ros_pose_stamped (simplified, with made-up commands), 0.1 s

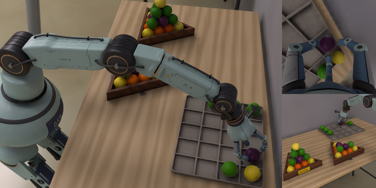R 798 -26 61, 50 -1 -87, 41 -88 25, 57, tips 0 -37 146, 31 18 147, -32 18 146. Base. Camera 614 -895 1113, -17 69 -70, 97 24 0
pose: {position: {x: 0.7982, y: -0.0262, z: 0.0614}, orientation: {x: 0.937, y: 0.236, z: 0.248, w: 0.070}}
gripper: {position: 0.0568}
thumb: {thumb_x: 0.0000, thumb_y: -0.0367, thumb_z: 0.1463}
index: {index_x: 0.0313, index_y: 0.0182, index_z: 0.1466}
middle: {middle_x: -0.0315, middle_y: 0.0180, middle_z: 0.1463}
base: {forward: 0.0000, left: 0.0000, turn_left: 0.000}

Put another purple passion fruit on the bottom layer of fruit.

pose: {position: {x: 0.8026, y: -0.0256, z: 0.0453}, orientation: {x: 0.937, y: 0.236, z: 0.249, w: 0.070}}
gripper: {position: 0.0552}
thumb: {thumb_x: 0.0000, thumb_y: -0.0348, thumb_z: 0.1463}
index: {index_x: 0.0294, index_y: 0.0167, index_z: 0.1466}
middle: {middle_x: -0.0296, middle_y: 0.0170, middle_z: 0.1463}
base: {forward: -0.0002, left: 0.0000, turn_left: 0.000}
